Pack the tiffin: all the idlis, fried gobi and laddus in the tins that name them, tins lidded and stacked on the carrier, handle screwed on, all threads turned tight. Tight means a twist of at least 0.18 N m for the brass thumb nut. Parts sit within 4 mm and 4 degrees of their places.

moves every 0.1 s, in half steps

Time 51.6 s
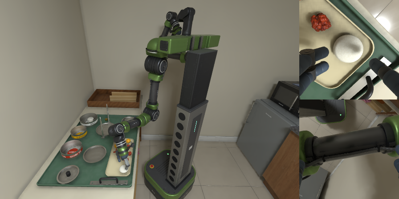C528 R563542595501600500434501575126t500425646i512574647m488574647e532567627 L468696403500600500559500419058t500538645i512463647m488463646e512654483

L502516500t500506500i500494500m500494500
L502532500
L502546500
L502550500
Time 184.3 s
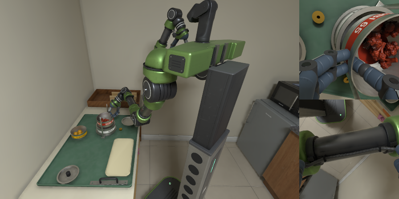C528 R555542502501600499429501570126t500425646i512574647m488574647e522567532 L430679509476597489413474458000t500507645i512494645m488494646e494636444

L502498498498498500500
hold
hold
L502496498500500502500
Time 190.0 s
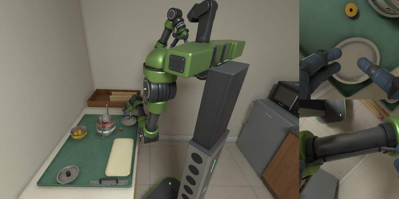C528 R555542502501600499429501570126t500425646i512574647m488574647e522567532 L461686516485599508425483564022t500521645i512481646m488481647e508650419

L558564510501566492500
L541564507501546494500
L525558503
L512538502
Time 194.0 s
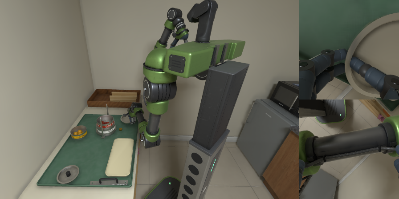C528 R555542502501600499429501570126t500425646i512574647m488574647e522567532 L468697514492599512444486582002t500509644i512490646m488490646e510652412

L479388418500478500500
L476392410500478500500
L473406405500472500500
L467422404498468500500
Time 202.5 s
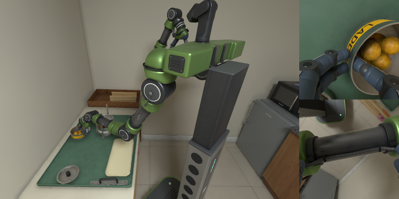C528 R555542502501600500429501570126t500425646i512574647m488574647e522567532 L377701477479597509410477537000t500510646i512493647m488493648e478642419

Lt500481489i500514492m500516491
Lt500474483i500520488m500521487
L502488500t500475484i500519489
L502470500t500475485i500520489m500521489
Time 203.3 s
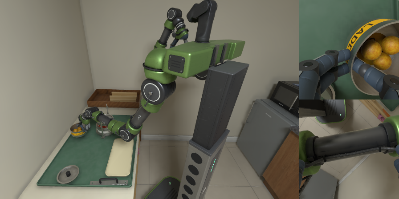C528 R555542502501600500429501570126t500425646i512574647m488574647e522567532 L378691478479597509410477537000t500508644i512495646m488495646e479642419

L556376539
L563374546
L571378549
L576382554
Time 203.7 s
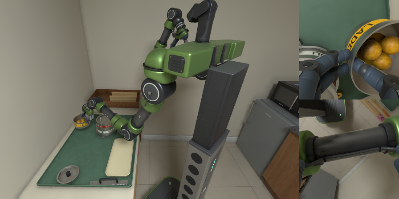C528 R555542502501600500429501570126t500425646i512574647m488574647e522567532 L387673484479597509410477537000t500508644i512495646m488495646e481643421

L586396557
L596414558
L604442551
L606470538
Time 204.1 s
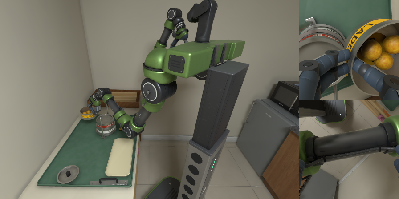C528 R555542502501600500429501570126t500425646i512574647m488574647e522567532 L398660492479597509410477537000t500508644i512495646m488495646e485643425

L604496524
L603516513
L598526507
L595532501
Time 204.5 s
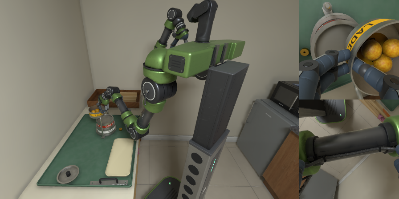C528 R555542502501600500429501570126t500425646i512574647m488574647e522567532 L415660496479597509410477537000t500508644i512495646m488495646e493646423

L583532501
L569526501
L546518500
L528510498
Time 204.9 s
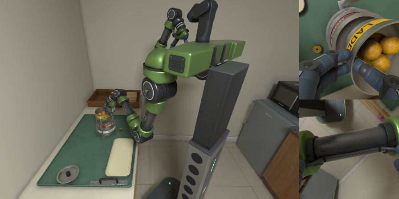C528 R555542502501600500429501570126t500425646i512574647m488574647e522567532 L427665496479597509410477537000t500508644i512495646m488495646e499649419

hold
hold
hold
hold
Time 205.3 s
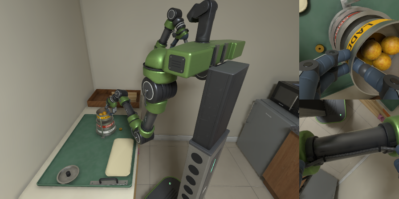C528 R555542502501600499429501570126t500425646i512574647m488574647e522567532 L428665496479597509410477537000t500508644i512495646m488495646e500649419

L503512496
L503524496
L503530494
L503528496
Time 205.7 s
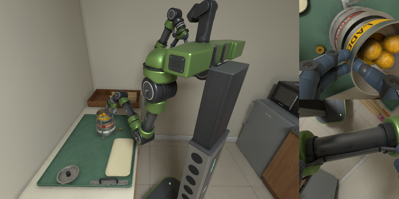C528 R555542502501600500429501570126t500425646i512574647m488574647e522567532 L428668496479597508410478537000t500508644i512495646m488495646e501650417

L501524496
L502520498
L502514498
hold
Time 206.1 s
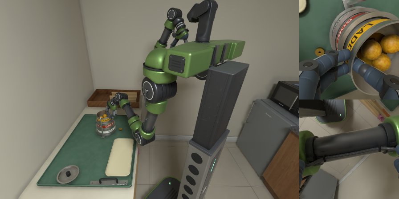C528 R555542502501600500429501570126t500425646i512574647m488574647e522567532 L428672496479597508410478537000t500508644i512495646m488495646e501650416

hold
hold
hold
L502498500498500500500t500487493i500510495m500510495
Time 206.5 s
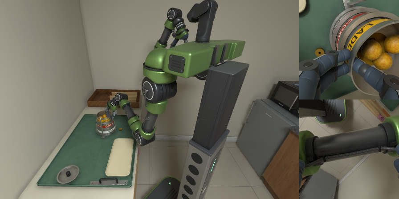C528 R555542502501600500429501570126t500425646i512574647m488574647e522567532 L428672496479597509410478537000t500508644i512495646m488495646e501650416

Lt500501500i500501500m500501500
Lt500501500i500499500m500499500
L502494498t500502500i500497500m500497500
L501478496t500502500i500496500m500496500
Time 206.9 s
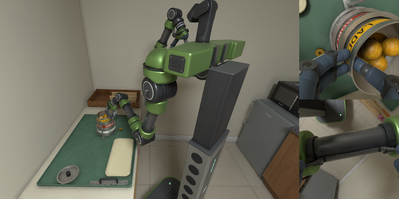C528 R555542502501600500429501570126t500425646i512574647m488574647e522567532 L428672496479598508410478537000t500511645i512493646m488494646e501650417

L505460489502498500500t500508500i500490500m500489500
L511448460502494498500t500519500i500482500m500482500
L516448425501490496500t500515500
L523462388499484494500t500509500
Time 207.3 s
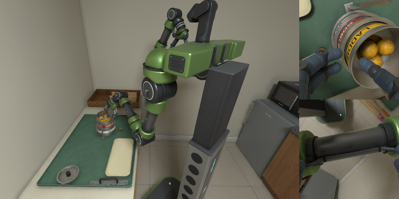C528 R555542502501600499429501570126t500425646i512574647m488574647e522567532 L429666492480598508409478535029t500525645i512479646m488479646e502650415

L526476365499480494500
L521492354499478492500
L508502350499476492500m500499500
L488514350499476490500
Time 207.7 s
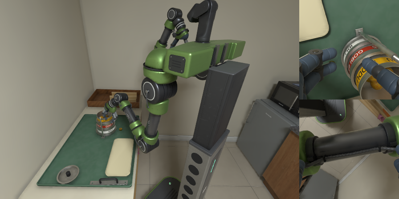C528 R555542502501600499429501570126t500425646i512574647m488574647e522567532 L432663474482598506405481526036t500527645i512474646m488475646e507653405

L469524355497476490500
L448532364497476490500
L432538372497476492500
L423542377499476492500
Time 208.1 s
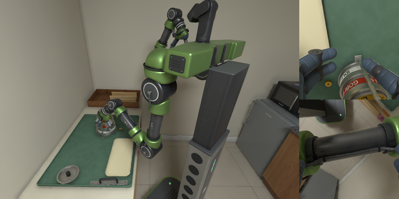C528 R555542502501600499429501570126t500425646i512574647m488574647e522567532 L426668450487599503402487513036t500527645i512474646m488475646e511654398

L419544378499476492500
L415544378499476492500
L415544380499478494500
L413544380499478494500
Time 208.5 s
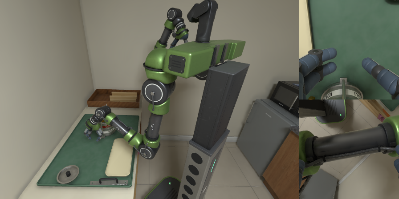C528 R555542502501600499429501570126t500425646i512574647m488574647e522567532 L413675432492600502400492501036t500527645i512474646m488475646e508653398

L413544380499478494500
L413546380499478492500
L416544382497478492500
L416544382497478492500
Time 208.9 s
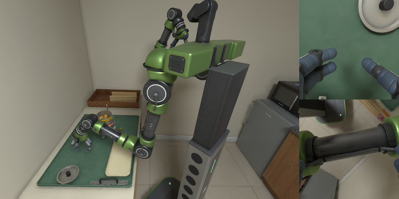C528 R555542502501600500429501570126t500425646i512574647m488574647e522567532 L401681417495600501401495491036t500527645i512474646m488475646e500652397

L418546382497478494500
L421550389499478494500
L430556400499482496500
L450556430500488498500
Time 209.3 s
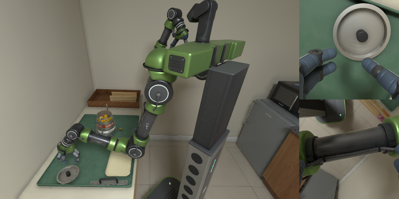C528 R555542502501600500429501570126t500425646i512574647m488574647e522567532 L387690398500600500402500479036t500527645i512474646m488475646e489650396

L472552457
L489536481
hold
hold
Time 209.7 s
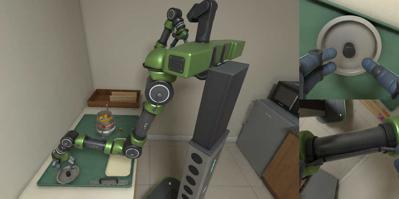C528 R555542502501600500429501570126t500425646i512574647m488574647e522567532 L383696392500600500403500476036t500527645i512474646m488475646e486649394

hold
hold
hold
L500516500
L498532500
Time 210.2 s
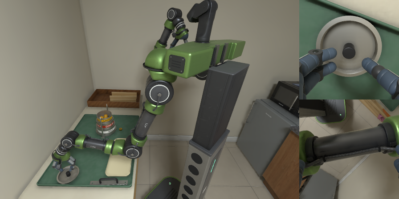C528 R555542502501600500429501570126t500425646i512574647m488574647e522567532 L383697392500600500403500476036t500527645i512474646m488475646e487649394

L498544500
L500546500
L502542500
L502536500
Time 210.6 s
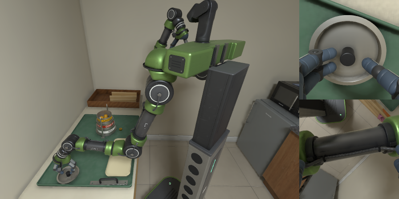C528 R555542502501600500429501570126t500425646i512574647m488574647e522567532 L382704392500600500403500476036t500527645i512474646m488475646e486649394

L504524499
hold
hold
hold
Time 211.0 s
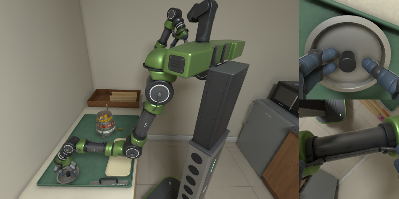C528 R555542502501600500429501570126t500425646i512574647m488574647e522567532 L383707392500600500403500476036t500527645i512474646m488475646e487649394

hold
hold
hold
L502496502
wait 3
Lt500497500i500503500m500503500
Lt500496500i500504500m500504500
hold
